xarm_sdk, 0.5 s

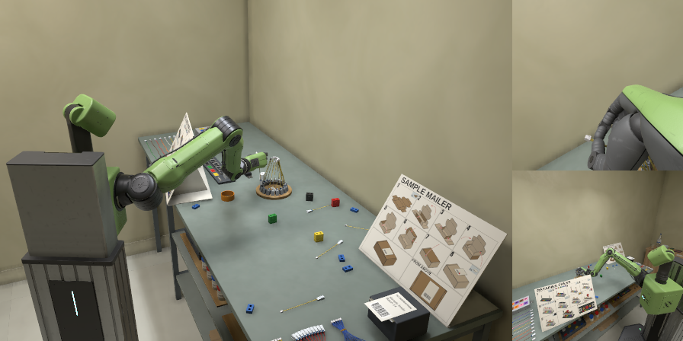R 651 -496 153, 96 4 -28, 9 -98 18, 0, tips 17 39 106, 19 51 108, 7 44 71, -10 40 63. Base. Camera -1212 -609 913, 91 6 -41, 6 -100 -1
arm.set_servo_cartesian([650.7, -496.1, 152.5, 147.1, -70.6, 36.8])
arm.set_gripper_position(0)
arm.move_thumb(17.5, 38.8, 106.1)
arm.move_index(19.2, 51.1, 108.0)
arm.move_middle(6.6, 43.8, 70.5)
arm.move_ring(-9.9, 40.3, 63.0)
base.move(0.0, 0.0, 0.0)

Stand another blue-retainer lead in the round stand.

arm.set_servo_cartesian([640.6, -522.1, 154.8, 208.7, -82.0, -27.6])
arm.move_thumb(17.6, 39.9, 105.6)
arm.move_index(19.2, 50.1, 107.5)
arm.move_middle(6.5, 43.7, 70.7)
arm.move_ring(-9.9, 40.3, 63.3)
base.move(0.1, 0.0, 0.0)
